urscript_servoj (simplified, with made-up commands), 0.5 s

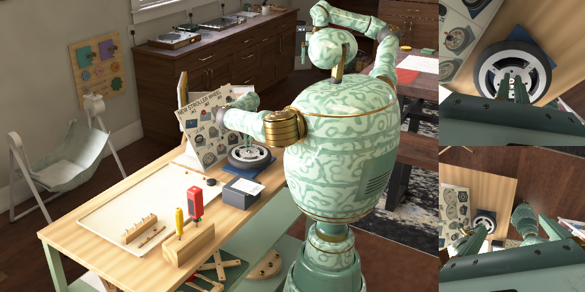R joints 141 54 -108 101 -110 133 -135, 408 -300 449, 0 0 -100, -74 -67 0, 110. L joints 81 2 -92 61 109 -98 47, 520 -9 97, 1 1 -100, -69 -73 -1, 11. Torso joints 388. Base. Camera -869 1116 1050, 72 -50 -47, -58 -81 -3
right: servoj([2.4542, 0.9510, -1.8779, 1.7552, -1.9144, 2.3228, -2.3570])
right: rq_move(0)
left: servoj([1.4220, 0.0313, -1.6144, 1.0713, 1.8972, -1.7071, 0.8251])
left: rq_move(229)
set_torso([0.388])
set_base([0.000, 0.000, 0.0000])

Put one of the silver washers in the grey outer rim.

left: servoj([1.3919, -0.0273, -1.6069, 0.9474, 1.8676, -1.6787, 0.7506])
left: rq_move(235)
set_base([0.000, 0.000, 0.0001])
